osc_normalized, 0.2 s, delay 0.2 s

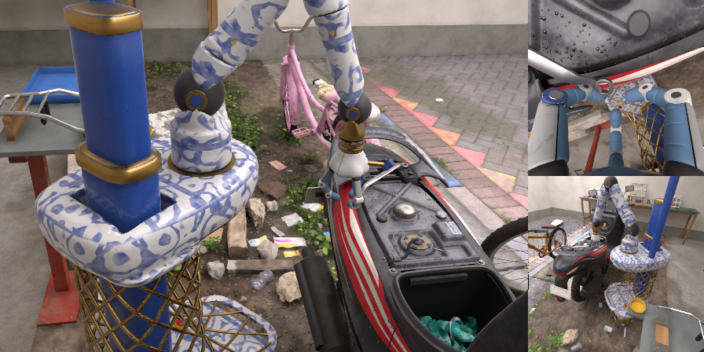R 284 -269 30, 6 1 -100, -100 5 -6, 29, tips 0 -23 133, 19 11 133, -20 11 133. Base. Camera -697 -799 705, 68 55 -49, 64 -77 3

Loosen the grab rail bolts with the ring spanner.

[-0.002, -0.008, 0.001, 0.002, 0.003, 0.008, 0.59, 0.000, 0.008, -0.006, 0.000, 0.000, 0.000, 0.000, 0.000, 0.000, 0.000, 0.000, 0.000]
